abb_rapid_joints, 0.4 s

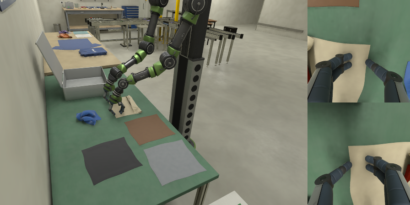R joints -15 12 59 -15 -37 -155, 547 -109 21, -7 0 -100, -100 1 7, 31, tips 0 -25 146, 12 24 147, -12 24 147. L joints -17 15 54 -18 -35 -152, 561 89 21, -6 1 -100, 100 -1 -6, 31, tips 0 24 146, 12 -24 146, -12 -23 146. Torso joints 816. Base. Camera 907 1238 817, -42 -75 -51, -88 47 4
T_ROB_R: MoveAbsJ [-15.2,11.8,58.9,-15.2,-36.5,-154.9], vmax, fine, tool0;
T_ROB_R: g_MoveTo 31.3;
T_ROB_R: Set_thumb [0.0,-24.8,145.6];
T_ROB_R: Set_index [11.5,23.5,147.0];
T_ROB_R: Set_middle [-11.5,23.6,147.0];
T_ROB_L: MoveAbsJ [-17.4,15.4,53.6,-17.9,-35.2,-151.6], vmax, fine, tool0;
T_ROB_L: g_MoveTo 30.9;
T_ROB_L: Set_thumb [0.0,24.5,145.7];
T_ROB_L: Set_index [11.5,-23.6,146.4];
T_ROB_L: Set_middle [-11.5,-23.3,146.4];
Set_torso [815.9];
Set_base [0.0,0.0,0.0];

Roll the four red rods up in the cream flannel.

T_ROB_R: MoveAbsJ [-15.2,12.7,56.4,-15.8,-34.9,-154.2], vmax, fine, tool0;
T_ROB_R: g_MoveTo 30.9;
T_ROB_R: Set_thumb [0.0,-24.9,144.9];
T_ROB_R: Set_index [11.5,23.9,146.7];
T_ROB_R: Set_middle [-11.5,24.0,146.8];
T_ROB_L: MoveAbsJ [-17.3,16.5,50.8,-18.6,-33.5,-150.8], vmax, fine, tool0;
T_ROB_L: g_MoveTo 31.1;
T_ROB_L: Set_thumb [0.0,25.2,145.8];
T_ROB_L: Set_index [11.5,-24.2,146.5];
T_ROB_L: Set_middle [-11.5,-24.0,146.5];
